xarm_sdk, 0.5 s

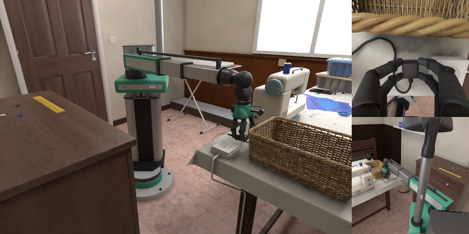R 706 584 50, 7 8 -99, 74 -68 -1, 29, tips 18 -22 146, 18 23 146, -18 22 146, -18 -22 146. Camera 1562 309 481, -93 -2 -37, -2 100 -1
arm.set_servo_cartesian([705.9, 584.0, 50.0, -179.7, -5.9, 47.4])
arm.set_gripper_position(193)
arm.move_thumb(18.4, -22.0, 145.5)
arm.move_index(18.4, 22.6, 145.7)
arm.move_middle(-18.4, 22.5, 145.9)
arm.move_ring(-18.4, -22.2, 145.7)

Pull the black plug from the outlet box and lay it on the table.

arm.set_servo_cartesian([705.9, 584.0, 40.0, -179.6, -5.9, 47.3])
arm.set_gripper_position(92)
arm.move_thumb(18.4, 6.0, 132.5)
arm.move_index(18.4, -16.4, 124.7)
arm.move_middle(-18.4, -17.5, 124.9)
arm.move_ring(-18.4, 16.8, 124.7)
